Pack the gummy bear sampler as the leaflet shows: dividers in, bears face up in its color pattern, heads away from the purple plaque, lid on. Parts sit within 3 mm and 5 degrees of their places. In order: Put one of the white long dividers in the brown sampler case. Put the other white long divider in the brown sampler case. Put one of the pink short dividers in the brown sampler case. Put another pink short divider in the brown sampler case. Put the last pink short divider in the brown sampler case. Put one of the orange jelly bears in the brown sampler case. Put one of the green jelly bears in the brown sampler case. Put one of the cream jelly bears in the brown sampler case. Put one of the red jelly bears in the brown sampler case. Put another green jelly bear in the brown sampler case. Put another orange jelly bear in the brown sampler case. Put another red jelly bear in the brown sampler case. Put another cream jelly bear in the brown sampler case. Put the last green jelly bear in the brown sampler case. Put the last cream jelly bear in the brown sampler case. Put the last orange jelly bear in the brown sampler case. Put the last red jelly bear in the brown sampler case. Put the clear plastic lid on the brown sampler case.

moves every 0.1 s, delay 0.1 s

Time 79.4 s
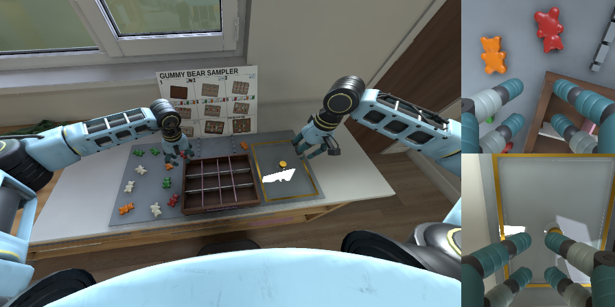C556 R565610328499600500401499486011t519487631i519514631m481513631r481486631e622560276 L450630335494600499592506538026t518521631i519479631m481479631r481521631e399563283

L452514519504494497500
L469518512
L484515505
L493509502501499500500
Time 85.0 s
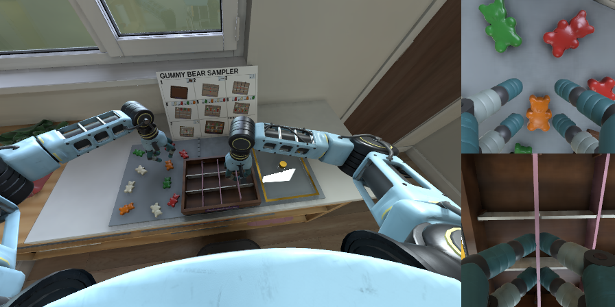C556 R508631317497600499401497487000t518494629i519506630m481506631r481494630e585581303 L432637342498600503589500546027t518522631i519478631m481478631r481522631e394565277

R502509499502502500500
R503512499t500525484
R502512499
R501510499
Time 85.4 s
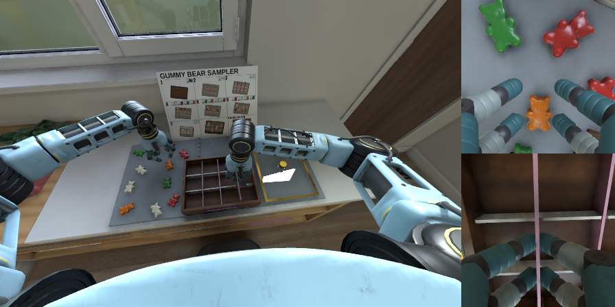C556 R508634317497600500401497488000t518494629i519506630m481506631r481494630e585582302 L432636342498600503589500546027t518522631i519478631m481478631r481522631e394565277

R500507499
R499504499
R498502498
R497502498
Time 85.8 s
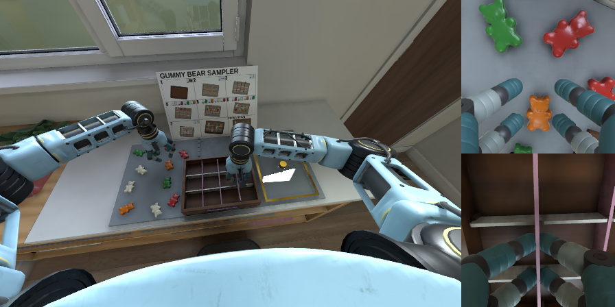C556 R508636317497600501401497489000t518493629i519505630m481506631r481494630e585583302 L432636342498600503589500546027t518522631i519478631m481478631r481522631e394565277

R496502498
R498502499 L500499499
R501501500
R503501499
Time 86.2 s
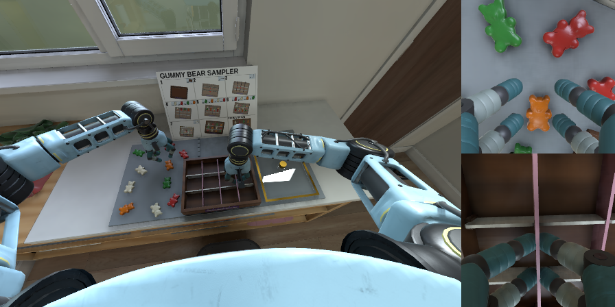C556 R507636317497600501401497489000t518493629i519505630m481506631r481494630e584583302 L432637342498600503589500546027t518522631i519478631m481478631r481522631e394565277

R504502499
R503503499
R501505499t500524485r500538467
R500509499
